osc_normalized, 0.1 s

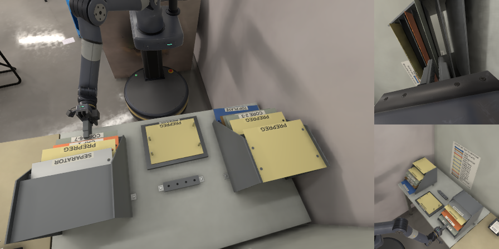R 685 -341 92, 100 0 0, 0 0 -100, 12. Base. Camera 1041 -71 798, -42 17 -89, 22 97 8

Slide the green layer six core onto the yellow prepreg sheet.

[0.002, 0.004, -0.002, 0.001, 0.001, -0.006, 1.00, 0.000, 0.000, 0.000]
